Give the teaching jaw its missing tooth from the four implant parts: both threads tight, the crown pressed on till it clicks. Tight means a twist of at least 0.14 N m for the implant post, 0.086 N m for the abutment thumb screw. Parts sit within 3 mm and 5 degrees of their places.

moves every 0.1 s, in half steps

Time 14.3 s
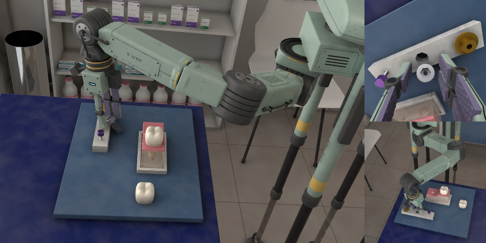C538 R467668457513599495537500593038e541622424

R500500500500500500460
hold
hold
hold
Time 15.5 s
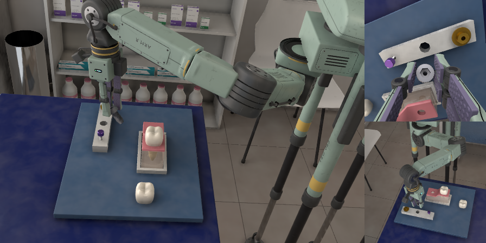C538 R470657456503600491526507596026e545616423

R562432475484440555500e628454449
R578450472490438559500e633496438
R581468468498442558500e623540435
R579478468502446558500e620548447
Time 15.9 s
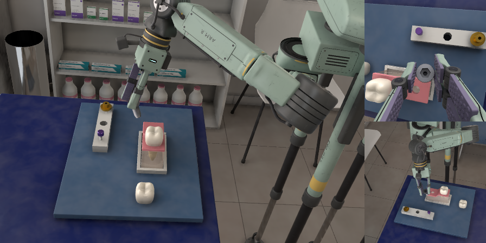C538 R486647450467592479477514596026e571613411

R572490471504454552500e617540463
R562498477505462544500e604532476
R543512483506476529500
R527520488505486514500
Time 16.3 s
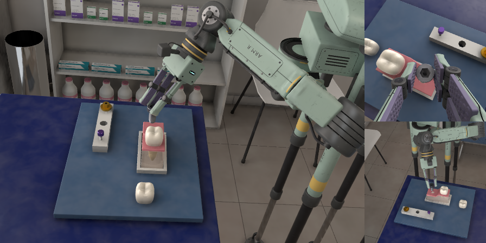C538 R497648446448581472453501588026e593621405

R512516495502494504500
hold
R500500500500500500500
hold
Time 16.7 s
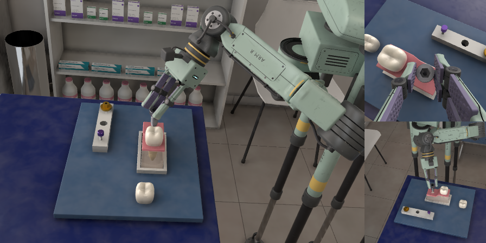C538 R498649445448580471452500588026e595623405

R500502500
R500512500
R500522500
R498528500
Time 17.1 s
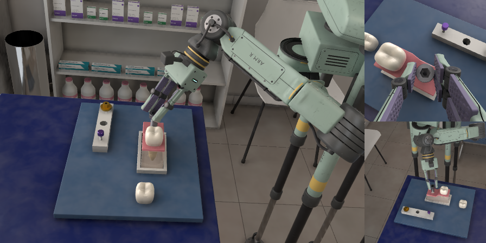C538 R498652445448580471452500588026e595624404

R500530500
R500526500
R500522500
R500518500
